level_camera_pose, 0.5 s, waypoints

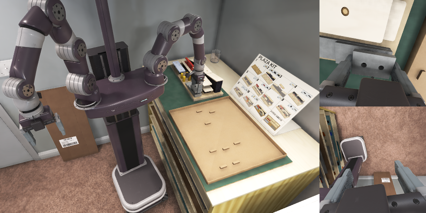R -437 567 480, 0 100 0, -88 0 -47, 94. L 246 834 1138, 0 100 0, 28 0 -96, 83. Base. Camera 919, -1 66 75, 100 2 0
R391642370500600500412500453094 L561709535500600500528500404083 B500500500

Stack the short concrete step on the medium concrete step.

L562712535500600499527499404073
